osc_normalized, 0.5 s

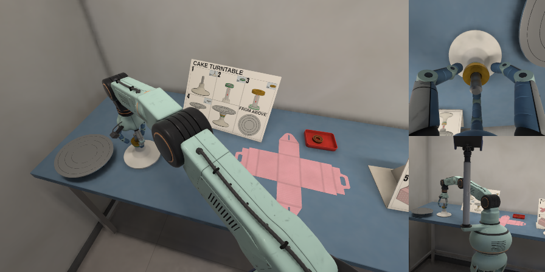R 658 256 102, 2 1 -100, 94 35 2, 60, tips 0 -38 146, 33 19 147, -33 19 147. Base. Head -20 47. Camera 44 183 708, 64 -23 -73, -34 -94 0

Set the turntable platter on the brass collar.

[-0.013, 0.012, 0.235, 0.033, 0.010, 0.021, 0.20, 0.000, 0.019, 0.000, -0.013, -0.007, -0.001, 0.017, -0.010, 0.000, 0.000, 0.000, 0.000, 0.000, 0.000]
